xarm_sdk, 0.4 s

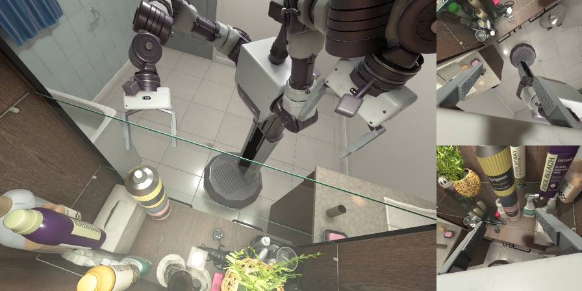R 579 155 178, 29 75 -59, 93 -36 0, 104. L 261 362 323, 0 0 -100, 0 -100 0, 104. Camera 591 450 631, -31 -41 -86, -88 47 10
right.set_servo_cartesian([579.1, 155.4, 177.7, 179.9, -54.0, 69.0])
right.set_gripper_position(846)
left.set_servo_cartesian([261.0, 361.9, 323.1, 180.0, 0.1, 0.0])
left.set_gripper_position(850)

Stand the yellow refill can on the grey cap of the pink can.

finish()
